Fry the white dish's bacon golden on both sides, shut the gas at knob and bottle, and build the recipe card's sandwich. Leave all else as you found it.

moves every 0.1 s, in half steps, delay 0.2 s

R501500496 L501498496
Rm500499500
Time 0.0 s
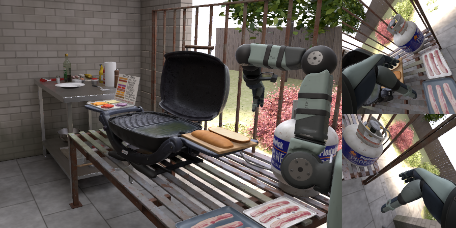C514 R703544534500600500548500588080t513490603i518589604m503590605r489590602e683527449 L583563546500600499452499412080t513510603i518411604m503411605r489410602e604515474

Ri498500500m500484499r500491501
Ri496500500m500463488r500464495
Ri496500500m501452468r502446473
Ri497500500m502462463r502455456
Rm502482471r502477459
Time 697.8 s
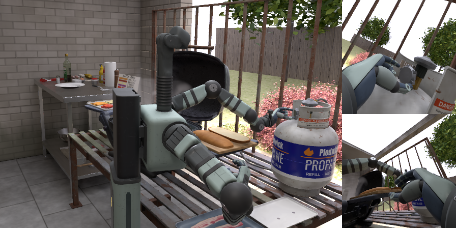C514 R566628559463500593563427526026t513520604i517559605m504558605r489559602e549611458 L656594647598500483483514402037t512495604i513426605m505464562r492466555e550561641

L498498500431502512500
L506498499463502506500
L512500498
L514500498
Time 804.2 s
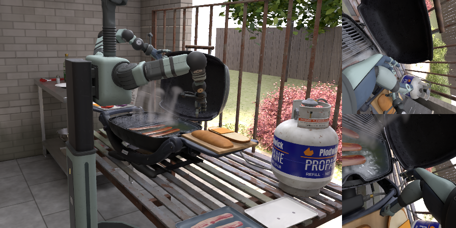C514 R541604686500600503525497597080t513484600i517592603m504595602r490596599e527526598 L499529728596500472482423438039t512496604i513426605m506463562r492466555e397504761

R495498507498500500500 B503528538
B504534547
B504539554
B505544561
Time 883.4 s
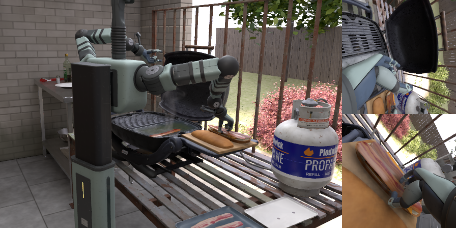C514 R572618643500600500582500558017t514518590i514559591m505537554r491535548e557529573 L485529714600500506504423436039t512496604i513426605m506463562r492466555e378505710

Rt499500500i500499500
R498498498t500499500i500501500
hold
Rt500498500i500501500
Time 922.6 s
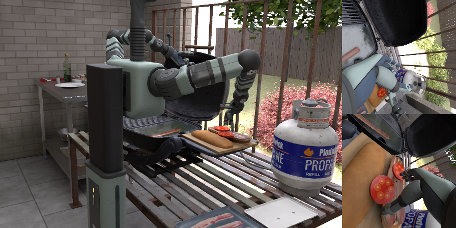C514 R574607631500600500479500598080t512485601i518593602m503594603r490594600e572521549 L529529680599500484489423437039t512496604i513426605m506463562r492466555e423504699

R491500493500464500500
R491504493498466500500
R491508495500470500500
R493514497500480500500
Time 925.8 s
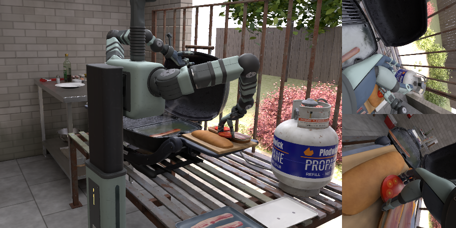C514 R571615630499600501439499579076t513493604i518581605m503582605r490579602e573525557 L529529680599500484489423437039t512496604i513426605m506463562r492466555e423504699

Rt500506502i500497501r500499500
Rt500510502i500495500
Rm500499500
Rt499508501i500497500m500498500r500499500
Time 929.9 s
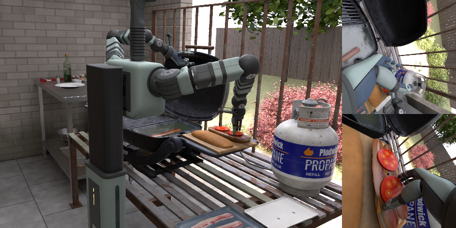C514 R583614638500600501523499597080t512492604i518585605m503585605r490580602e574526555 L529529680599500484489423437039t512496604i513426605m506463562r492466555e423504699

Ri500506497
Rr500506498
hold
hold
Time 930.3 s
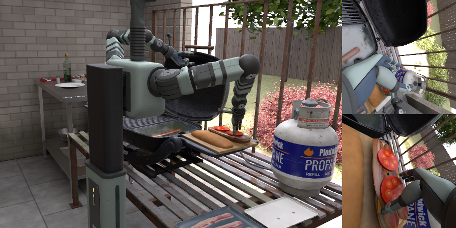C514 R583614638500600501523499597080t512486601i518592602m503594603r489594600e574526556 L529529680599500484489423437039t512496604i513426605m506463562r492466555e423504699

hold
R498478498t501498499i500502499m500502499r500502499e499496494
R494458503500498500500
R477458518500488500500r500502499
R458466538500476500500t500499499
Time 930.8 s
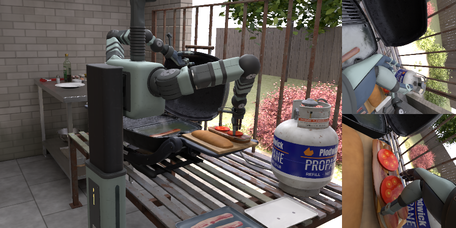C514 R583611638500600501523499597080t512485601i518594602m503595603r489595600e573524554 L529529680599500484489423437039t512496604i513426605m506463562r492466555e423504699

R446476552500468500500
R442484554502466500500
R450492543502472500500
R465494530502480500500
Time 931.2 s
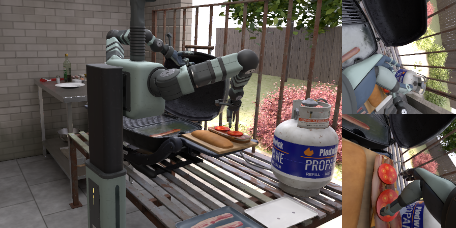C514 R573605648500600501501499600080t513484600i518595601m503596602r489596599e572521563 L529529680599500484489423437039t512496604i513426605m506463562r492466555e423504699

R482496513
hold
R497498496500500500500
hold
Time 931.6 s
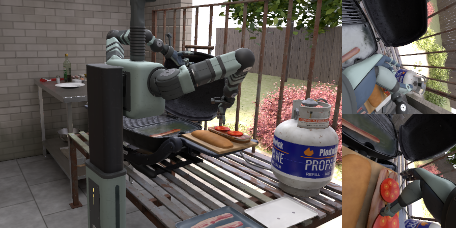C514 R568604653500600502493498600080t513484600i518595601m503596602r489596599e571520567 L529529680599500484489423437039t512496604i513426605m506463562r492466555e423504699

hold
B501503502
B503509505
B505516509
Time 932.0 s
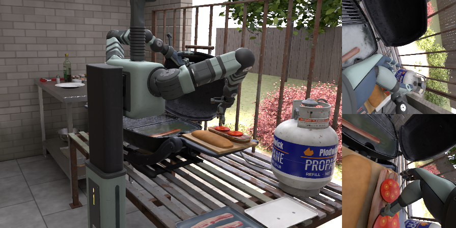C514 R568604653500600502492498600080t513484600i518595601m503596602r489596599e571520567 L529529680599500484490423437039t512496604i513426605m506463562r492466555e423504700

R497500505 B508522513
B510528517
B511534521
B513539524
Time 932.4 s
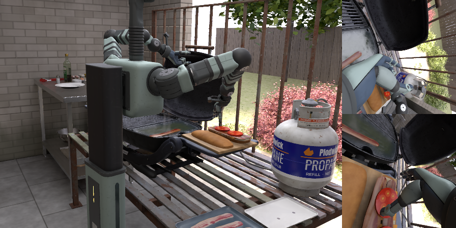C514 R562604666500600502489498599080t513484600i518595601m503596602r489596599e568520581 L522529692599500488492423436039t512496604i513426605m506463562r492466555e416505708

B515544527
B516549529
B517554532
B518557534
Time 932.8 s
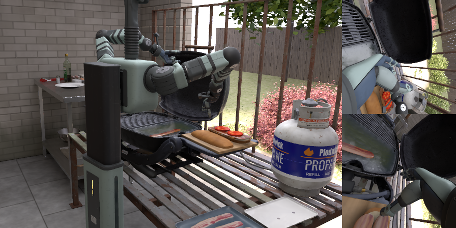C514 R546604697499600502480498598080t513484600i518595601m503596602r489596599e561520608 L504529719600500497498423436039t512496604i513426605m506463562r492466555e399504723

B519560536
B520563538
B520565539
B520566540
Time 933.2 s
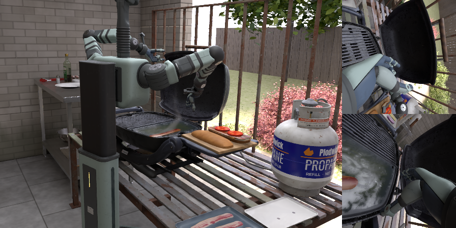C514 R526604728499600502470498595080t513484600i518595601m503596602r489596599e548520645 L482529746600500506504423436039t512496604i513426605m506463562r492466555e374504741

B521567540
B521567540
B521566540
B521566540
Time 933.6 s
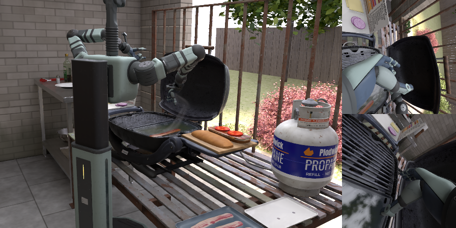C514 R496604764499600501459498591080t513484600i518595601m503596602r489596599e529520684 L450529777598500519512423437039t512496604i513426605m506463562r492466555e344504758

B520564538
B519562537
B518558535
B518555533
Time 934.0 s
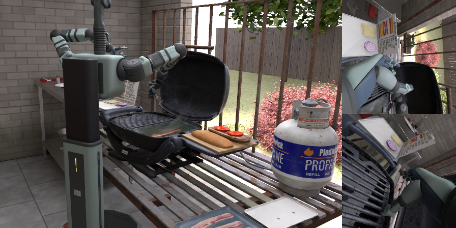C514 R464604795499600501448499586080t513484600i518595601m503596602r489596599e506520719 L417529802595500530519423439039t512496604i513426605m506463562r492466555e314504771

B517551531
B515546528
B513541525
B512536522
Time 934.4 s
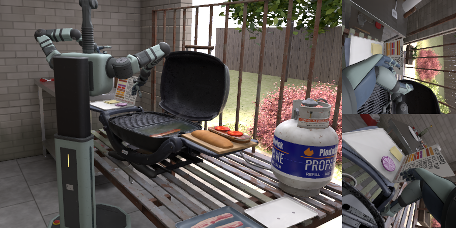C514 R435604817499600501440499580080t513484600i518595601m503596602r489596599e484520746 L388529820592500539525423441039t512496604i513426605m506463562r492466555e288504779

B510531519
B508525515
B506519511
B505512507
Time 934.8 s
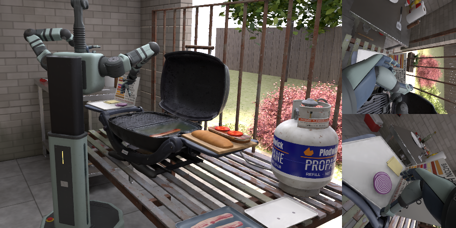C514 R415604830499600501435499576080t513484600i518595601m503596602r489596599e470520761 L367529830589500545528423443039t512496604i513426605m506463562r492466555e272504783

hold
hold
hold
hold
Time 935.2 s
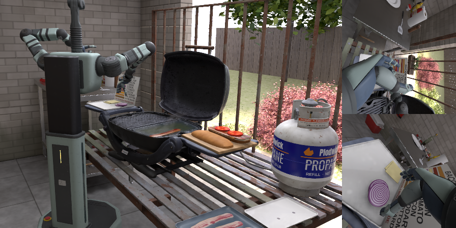C514 R413604832499600501435498576080t513484600i518595601m503596602r489596599e466520764 L366529831589500545529423443039t512496604i513426605m506463562r492466555e269504784

hold
hold
hold
hold
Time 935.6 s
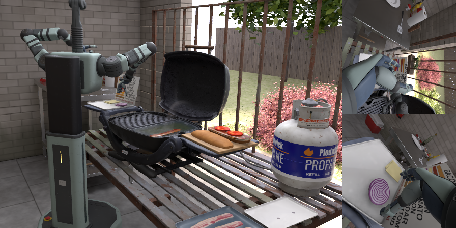C514 R413604832499600501435498576080t513484600i518595601m503596602r489596599e466520764 L365529831589500545529423443039t512496604i513426605m506463562r492466555e269504784

hold
hold
hold
hold
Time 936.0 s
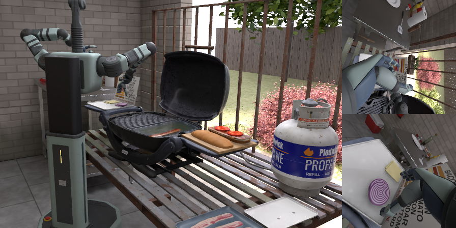C514 R413604832499600501435498576080t513484600i518595601m503596602r489596599e466520764 L366529831589500545529423443039t512496604i513426605m506463562r492466555e269504784

hold
R498518498t500501500m500499500r500499501
R496540501500502500500
R496556503500504500500
R496562503
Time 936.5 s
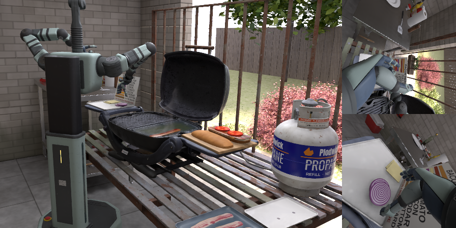C514 R413608832499600501435499576080t513485600i518595601m503595602r489596599e466523766 L365529831589500545529423443039t512496604i513426605m506463562r492466555e269504784

R496552501502502500500
R498536498
R499528496
R499522496
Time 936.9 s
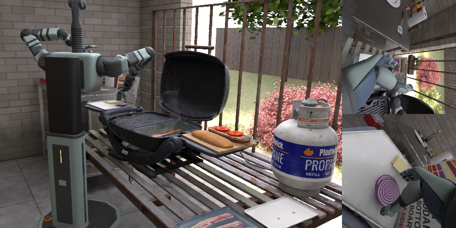C514 R412620833499600501437498577080t513485600i518595601m503595602r489595600e464530770 L365529831589500545529423443039t512496604i513426605m506463562r492466555e269504784

R502512498
hold
hold
hold
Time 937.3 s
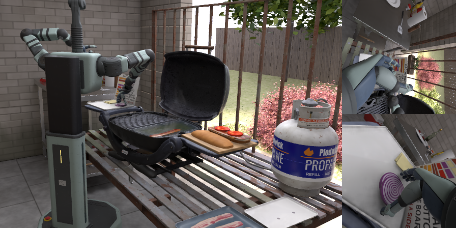C514 R412623833499600502437498577080t513485600i518595601m503595602r489595600e464532770 L365529831589500545529423443039t512496604i513426605m506463562r492466555e269504784

Rt500502502i500497502m500497502r500495502
Rt500503503i500495503m500495503r500494502
Rr500494502
Rt500505502i500494502m500494501r500496501
R500500498t500506502i500495502m500494500r500495500
Rt500505502m500495500r500494500
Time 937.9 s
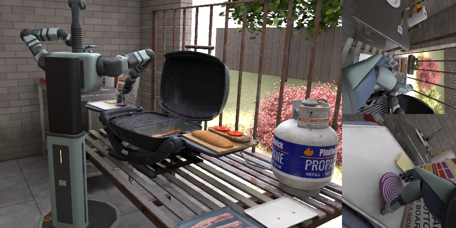C514 R412623833499600502437498577080t513487602i518590604m503591605r489589602e464532770 L365529831589500545529423443039t512496604i513426605m506463562r492466555e269504784

Ri500497501m500494500r500495500
Ri500495500m500494500r500494500
Rt500504500m500495500r500494500
Rt500506500i500502499m500494500r500495500
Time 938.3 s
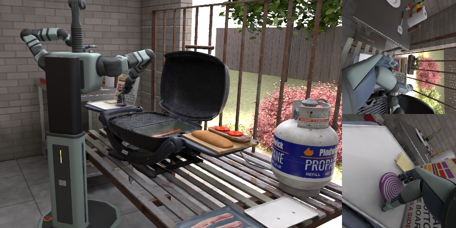C514 R412623833499600502437498577078t513492604i518585605m503582605r490582602e464532770 L365529831589500545529423443039t512496604i513426605m506463562r492466555e269504784

Ri500504500m500494500r500494500
Rt500502501i500497501m500499501r500497500
Rt499506502i500492501m500498500
hold
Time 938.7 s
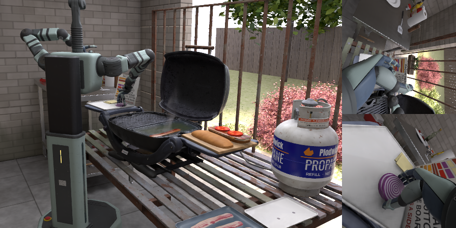C514 R412623833499600502437498577075t513495604i518586605m503579605r490575602e464532770 L365529831589500545529423443039t512496604i513426605m506463562r492466555e269504784

hold
Rt500506501m500497500
hold
hold
